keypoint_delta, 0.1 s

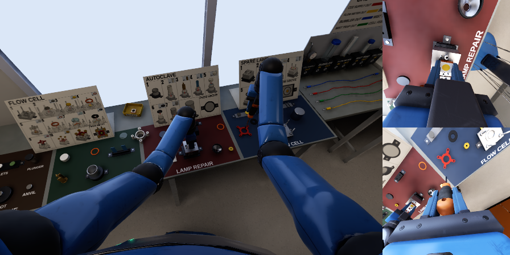R 281 639 544, 0 100 0, 96 0 -29, 32. L -3 824 471, 8 100 -5, 25 -7 -97, 29. Base. Camera 910, 0 82 57, 100 0 0

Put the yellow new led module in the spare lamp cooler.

R500500500529499491469499509 L500502500499501505501500496 B500500500
